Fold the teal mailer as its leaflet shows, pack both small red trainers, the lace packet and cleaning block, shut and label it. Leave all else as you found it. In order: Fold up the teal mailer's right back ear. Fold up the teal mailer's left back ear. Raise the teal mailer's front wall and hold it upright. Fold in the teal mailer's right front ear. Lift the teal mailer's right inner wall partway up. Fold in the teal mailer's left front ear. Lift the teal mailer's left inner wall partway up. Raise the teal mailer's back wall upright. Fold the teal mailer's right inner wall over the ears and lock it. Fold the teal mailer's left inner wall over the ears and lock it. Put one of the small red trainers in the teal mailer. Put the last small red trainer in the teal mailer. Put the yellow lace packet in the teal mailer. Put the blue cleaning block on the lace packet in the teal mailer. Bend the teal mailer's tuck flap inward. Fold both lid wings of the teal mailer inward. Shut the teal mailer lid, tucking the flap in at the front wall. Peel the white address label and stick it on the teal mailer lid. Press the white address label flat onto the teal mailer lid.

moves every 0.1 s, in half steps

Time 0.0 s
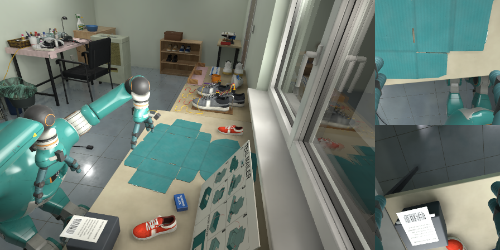C530 R408644387500600501533499594126t500425646i512574647m488574647e383608319 L461645459500600500466500406126t500575645i512426647m488426647e441613527

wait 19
R500498500 L500498500
R500490500e507500501 L500490500e504500498
R499480502e513498503 L497480500e508496496
R499474502e512490502 L499472502e505488497
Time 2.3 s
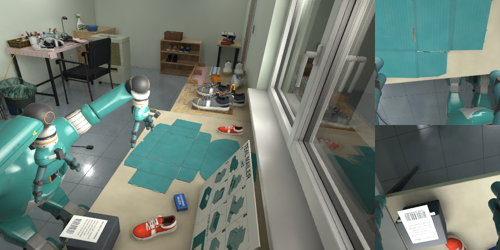C530 R408642387500600501533499594126t500425646i512574647m488574647e384608319 L461643459500600499466500406126t500575645i512426647m488426647e442612526

R498466499498500499500e507482504 L500466500e504478495
R498458499e506474505 L500458500e502472494
R500452500e505470507 L498452499e504470493
R502448501e504468508 L500448500500500497500e504468493
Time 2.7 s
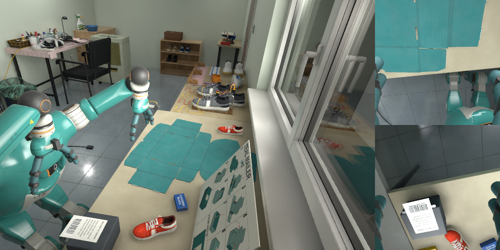C530 R407633387501600500533499594126t500425646i512574647m488574647e385603321 L461634459500600499466499406126t500575645i512426647m488426647e442607525

R500454500e500468506 L500454500e502468494
R500460500e499468504 L500458500500500500500e500466494
R500464500e500470503 L500464500e498468496
R500462500e500470503 L500462500e500468497
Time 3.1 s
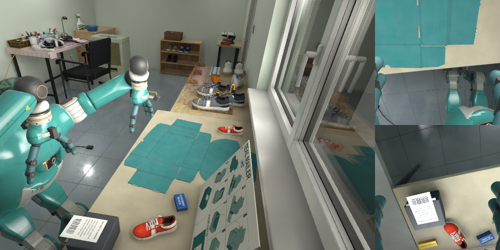C530 R407624387501600500533499594126t500425646i512574647m488574647e385596322 L461625459501600499466499406126t500575645i512426647m488426647e442600524

R500458500e499466504 L500458500e498464496
R500460500e497466503 L500460500e498466496
R500462500e497468503 L500462500e500468497
R500462500e497466503 L500462500e500466497
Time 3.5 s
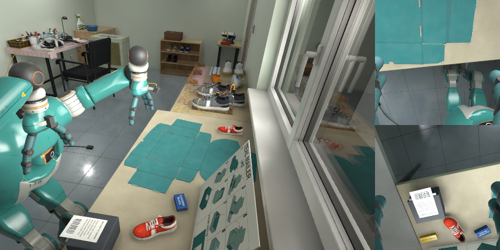C530 R407615387501600500533499594126t500425646i512574647m488574647e385589322 L461616459501600499466499406126t500575645i512426647m488426647e442593523

R500458500e497464503 L500458500e497462497
R500458500e497464503 L500458500e497460497
R500456500e497462503 L500454500e494456498
R499456502e495460503 L500456500e494456498
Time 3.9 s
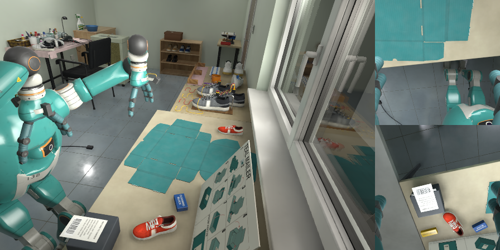C530 R407605387500600500533499594126t500425646i512574647m488574647e384581323 L461606459501600499466499406126t500575645i512426647m488426647e441584523

R499460502500500497500e495462503 L500460500e494460500
R500462500e495462503 L500462500e494462500
R500458500e495460503 L497456500500500497500e493456499
R499454502e493456505 L497454500e493454499
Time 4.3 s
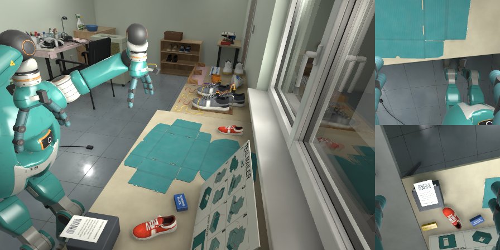C530 R407596387502600500533499594126t500425646i512574647m488574647e383572324 L461597459501600499466499406126t500575645i512426647m488426647e440575522

R499450502e490452505 L499452502e491450498
R498454499e488454505 L500454500e491452498
R498456499e486454504 L500454500e488452498
R500456500e485454506 L498456499e488454498
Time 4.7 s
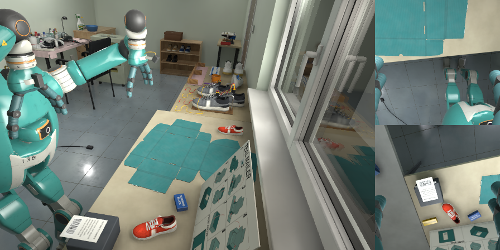C530 R407586387502600500533499594126t500425646i512574647m488574647e381562325 L460587459502600499466500406126t500575645i512426647m488426647e438564522

R499454502e484452507 L499454502e487454497
R499460502e484460507 L499460502e487460500
R500464500e482464509 L500464500e485462496
R500462500e477458509 L501462498e480456496
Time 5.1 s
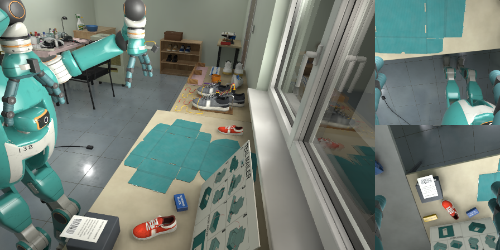C530 R407577387502600500533499594126t500425646i512574647m488574647e377553327 L460578460502600499466499406126t500575645i512426647m488426647e435555521

R501468498e475464511 L501470498e478458495
R501480498e475474511 L503482500502500501500e478468495
R504486498502500501500e484484510 L504488498e485480493
R505500497500500503500e496502507 L506502500500500503500e495498493
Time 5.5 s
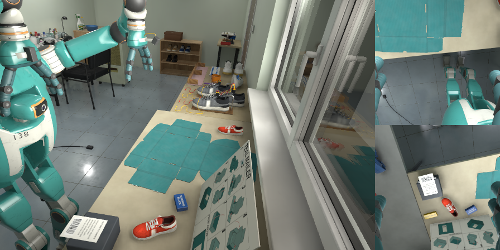C530 R407572387502600500533499594126t500425646i512574647m488574647e372547329 L461573459501600499466500406126t500575645i512426647m488426647e431548520

R507508498500500503500 L506512500
hold
hold
hold
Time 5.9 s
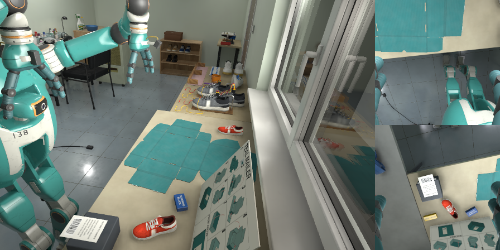C530 R408573387499600501533499594126t500425646i512574647m488574647e373549329 L462575459499600499466499406126t500575645i512426647m488426647e431549519

hold
hold
L500496500 B501503500
B501506500
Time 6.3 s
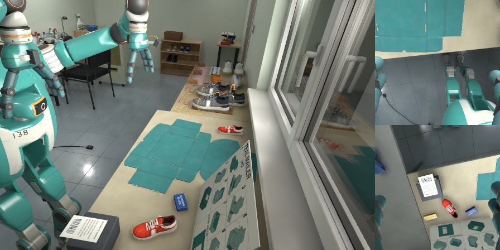C530 R408573387500600501533499594126t500425646i512574647m488574647e373549329 L462574459500600499466499406126t500575645i512426647m488426647e431549520

L500496503500500500500 B502510500
L500498503 B502513501
B503516501
B503519501
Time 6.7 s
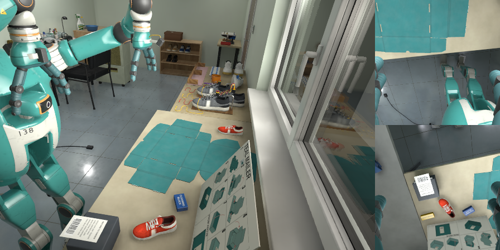C530 R411573392500600501533499594126t500425646i512574647m488574647e376549334 L464574464500600499466499406126t500575645i512426647m488426647e434549524

B504522501
B504525501
B505527501
B505530501
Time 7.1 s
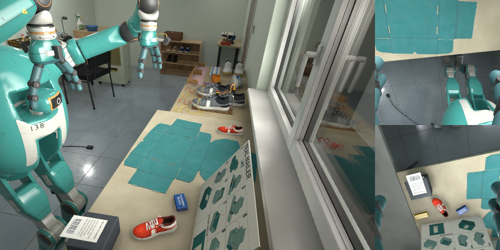C530 R416573401500600501533499595126t500425646i512574647m488574647e381549343 L469574474500600499466499406126t500575645i512426647m488426647e439549534

B506532501
B506534501
B506535502
B506536502
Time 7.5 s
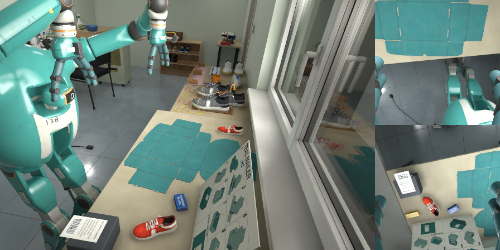C530 R424573415500600501532499595126t500425646i512574647m488574647e389549356 L476574487500600499467499406126t500575645i512426647m488426647e446549547

B507537502
B507539501
B507540502
B507540502
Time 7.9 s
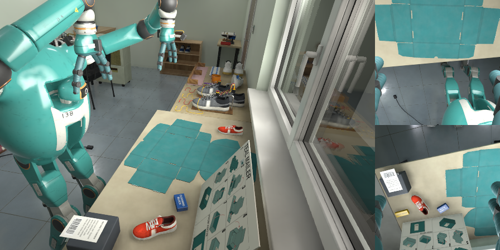C530 R432573430500600501532499595126t500425646i512574647m488574647e398549371 L485574502500600499467499406126t500575645i512426647m488426647e453549562

B507540502
B507539501
B507538501
B507538502
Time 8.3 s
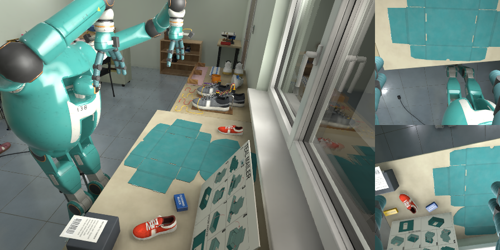C530 R440573445500600501531499595126t500425646i512574647m488574647e406548387 L493574518500600499468499405126t500575645i512426647m488426647e461549578

B506538502
B506536502
B506534501
B506532501
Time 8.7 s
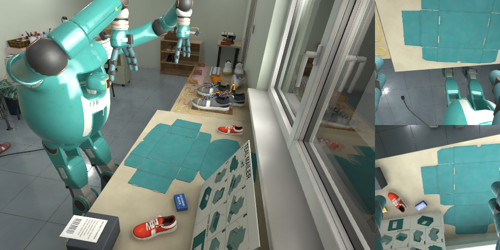C530 R448573460500600501531499595126t500425646i512574647m488574647e415548401 L500574533500600499468499405126t500575645i512426647m488426647e468549592

B505531501
B505529501
B505526501
B504523501
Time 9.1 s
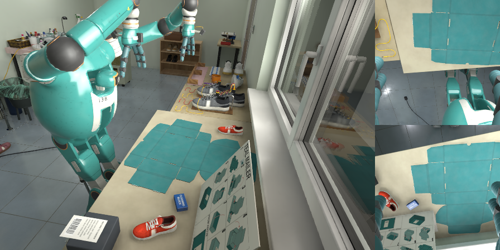C530 R455573471500600501530499595126t500425646i512574647m488574647e421548412 L506574545500600499468499405126t500575645i512426647m488426647e474549604

B503520501
B503517501
B503514501
B502511501
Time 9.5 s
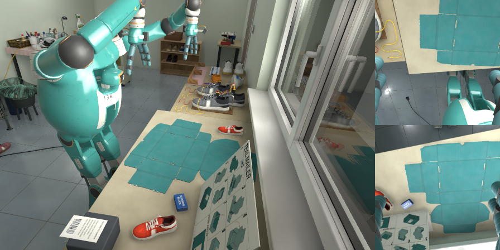C530 R458573478500600501530499595126t500425646i512574647m488574647e425548419 L510574552500600499469499405126t500575645i512426647m488426647e478549611

B501508500
B501505500
hold
hold
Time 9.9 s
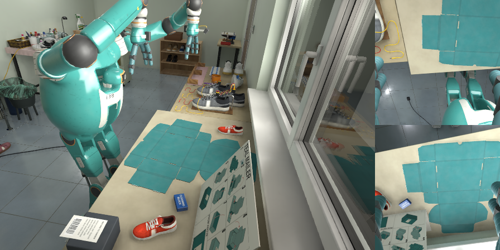C530 R459573480500600501530499595126t500425646i512574647m488574647e426548421 L511574554500600499469499405126t500575645i512426647m488426647e479549613

hold
hold
hold
R516520490t500501500i500499500m500499500e489498491 L506522487t500498500i500502500m500502500e500496497
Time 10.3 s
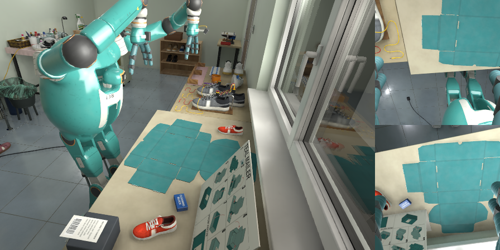C530 R459573480500600501530499595126t500425646i512574647m488574647e426548421 L511574554500600499469499405126t500575645i512426647m488426647e479549613

R532542477t500510500i500490500m500490500e480496483 L512544473t500490500i500510500m500510500e500492494
R537556471503500500500t500512500i500488500m500488500e476496479 L514558468t500488500i500512500m500512500e499492492
R535560472t500511499i500489499m500489499e478498479 L515560470t500489500i500511500m500511500e501494490
R532562475503500500500t500508499i500490499m500490499e487514481 L513562472t500492500i500511500m500511500e506506490
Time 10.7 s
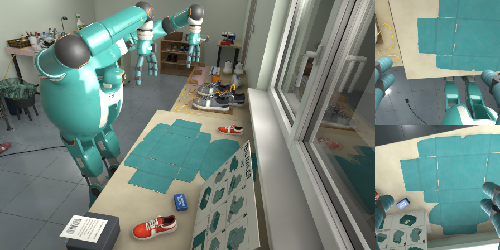C530 R467583475500600502530498595108t500437646i512562647m488562647e422548418 L513585548500600500469500405108t500563646i512438647m488438647e479547611

R532566477503500500500t500506500i500489500m500489500e499530483 L514568475t500494500i500511500m500511500e513520488
R533566476503500497500t500506500i500488500m500488500 L515568473t500495500i500511500m500511500
R533568476503500497500t500506500i500487499m500487499 L513568472t500494500i500511500m500511500
R532566475504500498500t500507500i500488495m500488495 L512564471t500493500i500504500m500504500
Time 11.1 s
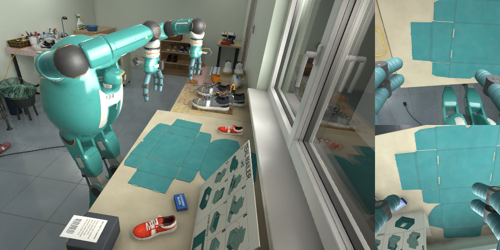C530 R474598470501600504530496595087t500444646i512548646m488548646e422555414 L516599542500600500469500405088t500556646i512451647m488451647e482552608

R532568477t500508500i500488489m500488489 L512566473t500492500i500504500m500504500
R532570477503500500500t500509500i500487486m500487486 L512568473t500492500i500503500m500503500
R533568476t500509496i500496493m500496493 L513568472t500499500i500504500m500504500
R533568476503500497500t500509492i500497494m500497494 L515568470t500488499i500513499m500513499
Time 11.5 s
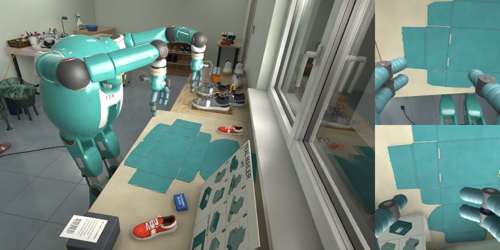C530 R481613465501600506530494595061t500455645i512533634m488533634e423564413 L519614536500600499469499405076t500548646i512455647m488455647e485559603

R533568476503500497500t500509489i500498497m500498497 L513568472t500498500i500501500m500501500
R532568475504500498500t500510488i500500499m500500499 L513566472t500497500i500502500m500502500
R533566476t500511497i500496499m500496499 L515566473501498498500t500502500i500495500m500495500
R535566474503500497500t500498502i500500499m500500499 L513568472
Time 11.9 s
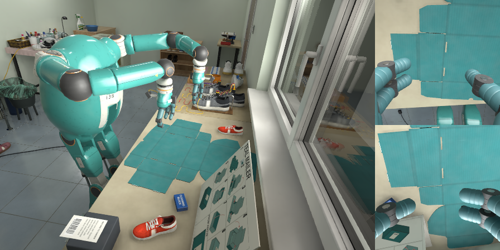C530 R488628459502600508530491595047t500467633i512532632m488532632e424572412 L522628530500600500469500405068t500544646i512459647m488459647e487567596

R533566476503500497500t500499499 L513566472i500497500m500497500
R532568475504500498500t500502497i500497499m500497499 L515568473
R535566474t500512493i500491497m500491497 L516566472
R535566474503500500500t500501498i500499500m500499500 L513568472
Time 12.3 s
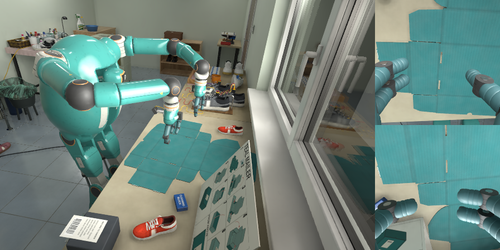C530 R495642454503599511530489595040t500470631i512528630m488528630e426580414 L525643524500600500470500405071t500545646i512457647m488457647e489575589

R535566474t500497498i500503501m500503501 L515568473
R533568476503500497500 L515568476
R532568477503500497500 L512566476
R529570478 L511568478
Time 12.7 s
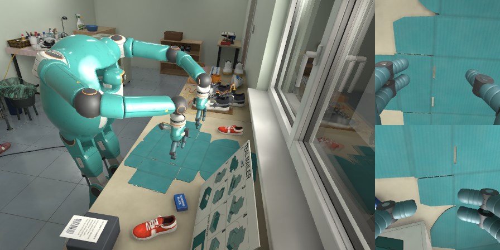C530 R502657449503599513530487595045t500468629i512530631m488530631e429589418 L528658518500600500470500405071t500545646i512457647m488457647e488584580

R528570479501500498500i500501500m500501500 L511570481
R524568481 L510568485
R521562484 L508560488
R515558489e514524530 L504552493
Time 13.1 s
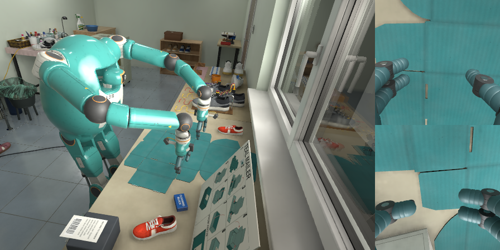C530 R508671445504599514530486594047t500467629i512531631m488531631e433597425 L530672515500600500470500405071t500545646i512457647m488457647e486593572

R508552494 L502548494
R505544497 L503538497
R501544498 L500532500
R501538498 L500524500
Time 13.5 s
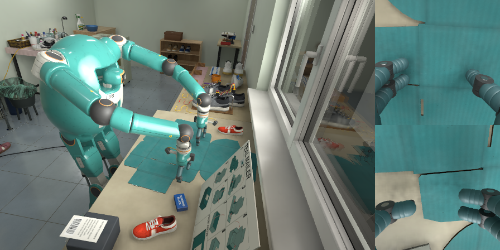C530 R509682444504599513530486594047t500467629i512531631m488531631e435602430 L530681514500600500470500405071t500545646i512457647m488457647e483598568

R502530501 L500518500
R500520503 L500514500
Lt500501500
hold
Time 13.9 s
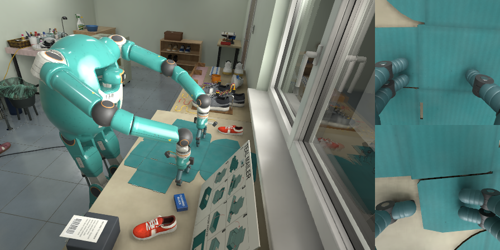C530 R508686444504599513530486594046t500468628i512531631m488531631e435604432 L530682514500600500470500405071t500544645i512456646m488456646e483599567

Rt500500501
R503502500
R503508500 Lt500502500
R503514500t500500502
hold
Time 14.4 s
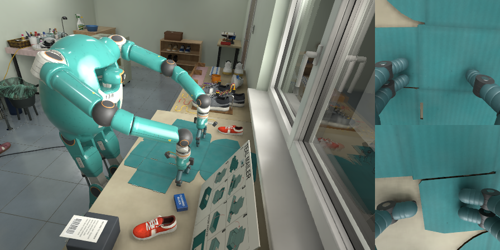C530 R508687444504599512530487594045t500469627i512531631m488531631e435605433 L530682514500600500470500405071t500545645i512456646m488456646e483599566

hold
Rt500498504
Rt500497504
Rt500497505 L500514500
R504508508t500496505 L500522500t500502501
R506506515t500496505 L500528500
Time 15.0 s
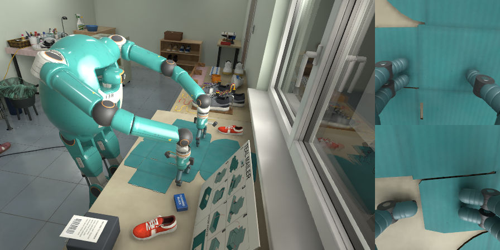C530 R508686444504599511530488595045t500469628i512531631m488531631e436604433 L530682514500600500470500405071t500545645i512456646m488456646e483599566

R509508521
R509508523t500499504 Lt500503501
R507506519
R505502512t500501503
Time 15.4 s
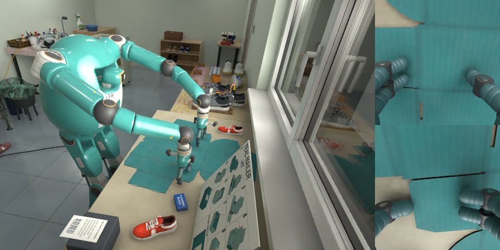C530 R509685446504599511530488595050t500464631i512531631m488531631e436604434 L530682514500600499470500405072t500544645i512456646m488456646e483599566

R504498511 Lt500504501m500501501
R505492510t500504501
R505484510t500506499
R505476510t500507498 Li500501501
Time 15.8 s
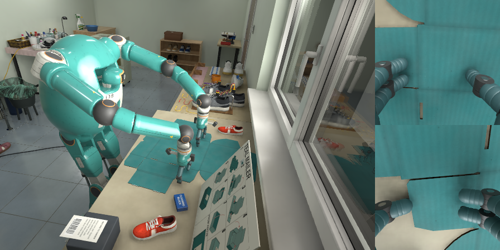C530 R509684447504599512530487595052t500462633i512531631m488531631e436604433 L530682514500600499470499405072t500544645i512456646m488456646e483599567

R505480510t500508497 Lm500501502
Rt500508497 Lt500505501
Rt500509496
Rt500509496
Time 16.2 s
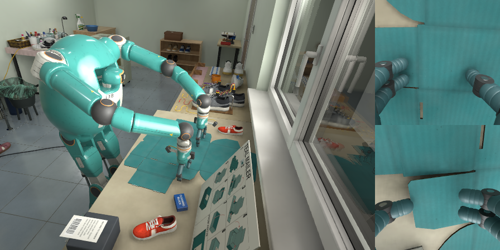C530 R509681447504599512530487595050t500464632i512531631m488531631e436602431 L530682514500600500470500405071t500544646i512456647m488456647e483599566

R507500511t500510496 L500530500
R507500511t500510496 Lm500501501
Rt500510496
Rt500510496
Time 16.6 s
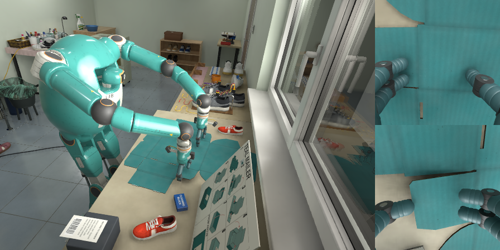C530 R509681447504599512530487595049t500465631i512531631m488531631e436602431 L530682514500600500470500405071t500544646i512456647m488456647e483599566

R508494515 Lt500506501
R510482519t500510497 Lt500506500
R511468525
R513462532t500511497
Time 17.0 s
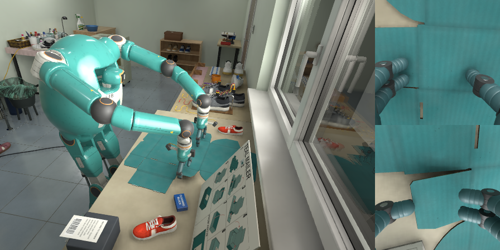C530 R509677448504599512530487594048t500466630i512531631m488531631e436600430 L530682514500600500470500405071t500544645i512456647m488456647e483599566

R514464536t500511498e509476502 Lt500506500
R516468540
R512478529t500510499
R501500496 Lm500501500
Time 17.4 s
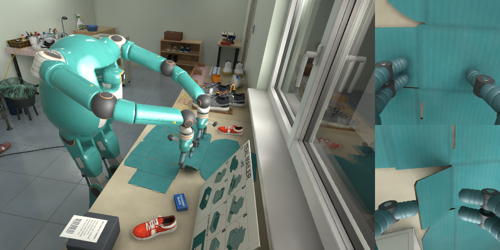C530 R511669452504599512530487595042t500472628i512531631m488531631e437596431 L530682514500600500470500405072t500545645i512456647m488456647e483599566

R491532461t500505501 Lt500506500
R487568450t500501501 Lt500506501
R492582459t500498502 Lm500500501
R500568487t500497502
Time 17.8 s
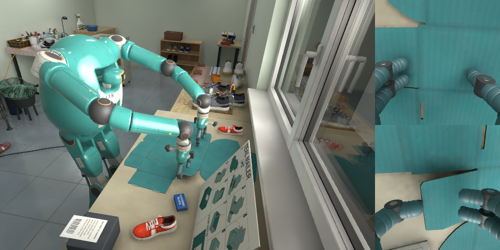C530 R508681444504599513530486594039t500475629i512531631m488531631e435602429 L530682514500600500470500405072t500545645i512456646m488456646e483599566

R506546505t500495501
R508524515t500494500
R510506513t500495499
R507490514t500497499
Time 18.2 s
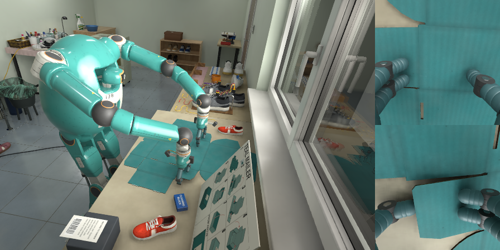C530 R509686446504599513530486594045t500468630i512530630m488530630e436605433 L530682514500600500470500405072t500545645i512456646m488456646e483599566

R508478515i500501501m500501501 Li500499501m500500501
R511468518
R512464529e510474501
R516464537
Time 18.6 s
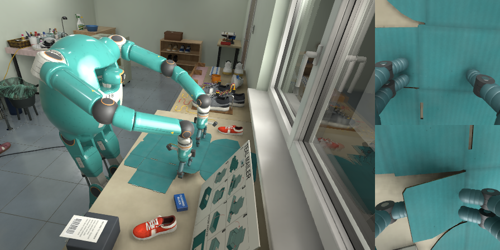C530 R510679450505599513530486594047t500467629i512531631m488531631e436601432 L530682514500600500470500405072t500545645i512456647m488456647e483599566

R518464547 Lm500500501
R522470555t500501501
R524476562
R526486569
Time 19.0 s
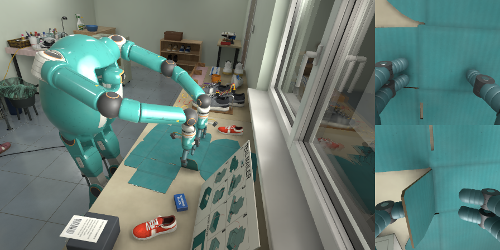C530 R514671462504599513530486594047t500467630i512531631m488531631e440597437 L530682514500600500470500405072t500545645i512456647m488456647e483599566

R526502572t500502500 Li500499500
R527518567
R526532562t500502499 Lm500499501
R523542551
